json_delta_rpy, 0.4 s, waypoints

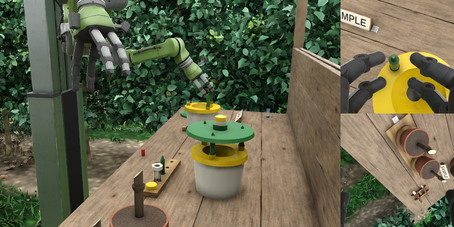R 343 -656 353, 19 -32 -93, 76 -56 34, 126, tips 18 -74 147, 18 74 147, -18 74 147, -18 -74 147. L 524 180 179, 60 16 -78, 25 -97 -1, 29, tips 18 23 146, 18 -23 146, -18 -22 146, -18 22 146. Base. Camera 610 -1312 453, -17 95 -25, 99 17 0

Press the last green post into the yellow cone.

{"right": {"position": {"x": -0.6, "y": 0.3, "z": 0.2}, "index": {"index_x": 0.0, "index_y": -0.1, "index_z": 0.0}, "middle": {"middle_x": 0.0, "middle_y": -0.1, "middle_z": 0.0}}, "left": {"position": {"x": -11.5, "y": -55.9, "z": 49.4}, "rotation": {"roll": -0.5, "pitch": 0.4, "yaw": -9.2}, "grip": 0.25, "thumb": {"thumb_x": 0.2, "thumb_y": 1.4, "thumb_z": -0.2}, "index": {"index_x": 0.0, "index_y": -1.5, "index_z": 0.0}, "middle": {"middle_x": 0.0, "middle_y": -1.8, "middle_z": -0.1}, "ring": {"ring_x": 0.0, "ring_y": 1.4, "ring_z": 0.0}}, "base": {"forward": 0.1, "left": -0.1, "turn_left": 0.0}}
